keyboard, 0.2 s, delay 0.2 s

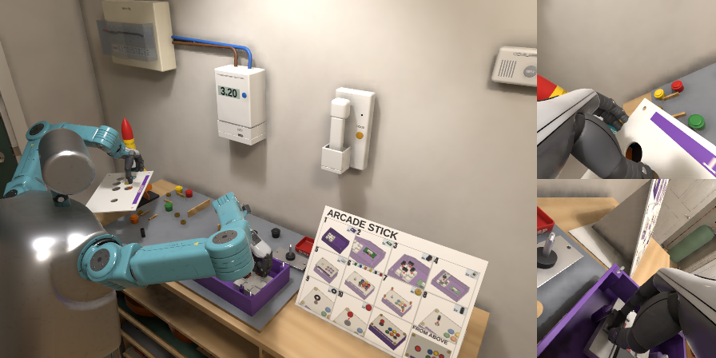R -34 781 901, 0 100 0, 79 0 -61, 12, tips 15 28 124, 15 66 126, 7 45 63. L -513 658 1305, 1 100 4, -15 4 -99, 65, tips 16 -7 124, 21 -88 125, 4 -86 125. Base. Camera 842, 0 46 89, 100 1 0

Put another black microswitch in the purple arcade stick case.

R> x12 thumb -1 -9 2 index -1 10 3 L> x15
